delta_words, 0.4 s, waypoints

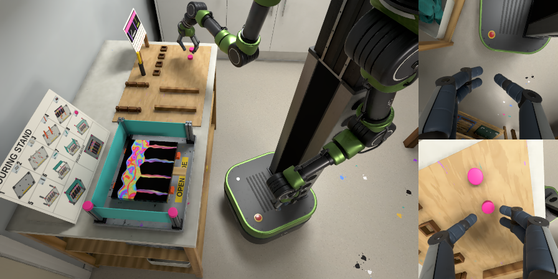R -130 878 1228, 4 100 -2, 94 -4 -34, 39, tips 0 -29 145, 12 28 146, -12 28 146. L 284 1075 416, -4 100 -2, 93 5 37, 20, tips 0 19 145, 12 -18 146, -12 -18 146. Base. Camera 1748, -2 82 58, 100 2 0

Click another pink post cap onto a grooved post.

R down 35 near 1 tipaway 0 close 1t500500499i500501500m500500500 L near 1 open 1t500500501i500500501m500500501 B500500500
